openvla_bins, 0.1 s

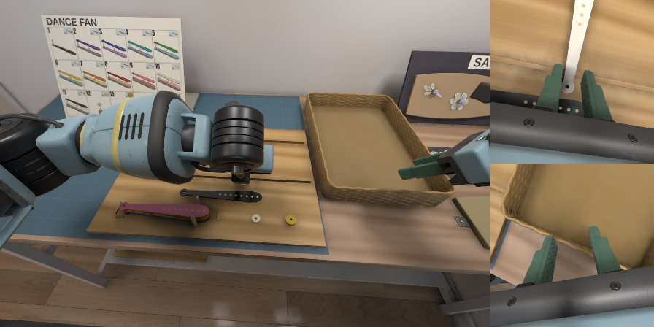R 330 9 402, -27 23 94, 86 -39 34, 39. L -2 11 478, 3 21 98, 100 5 -4, 24. Base. Camera 432, 0 -65 -76

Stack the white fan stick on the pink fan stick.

128 128 128 128 128 128 92 128 132 132 128 128 128 55 128 128 128
